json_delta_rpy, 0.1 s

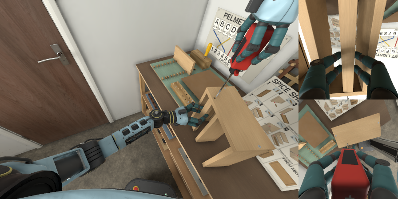R 461 -208 475, -2 0 -100, -100 9 2, 34, tips 19 -24 130, 19 26 130, -19 24 130, -19 -25 131. L 459 -199 162, 25 -97 1, 97 25 1, 22, tips 19 19 130, 19 -20 130, -19 -20 131, -19 19 130. Base. Head 8 52. Camera 128 9 656, 61 9 -79, 14 -99 0

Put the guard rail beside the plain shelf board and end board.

{"right": {"position": {"x": 0.3, "y": 0.7, "z": -3.3}, "grip": 0.17}, "left": {"grip": 0.07, "thumb": {"thumb_x": -1.1, "thumb_y": 0.2, "thumb_z": 0.2}, "middle": {"middle_x": 0.0, "middle_y": -0.4, "middle_z": 1.6}, "ring": {"ring_x": 0.0, "ring_y": 0.2, "ring_z": -0.9}}}
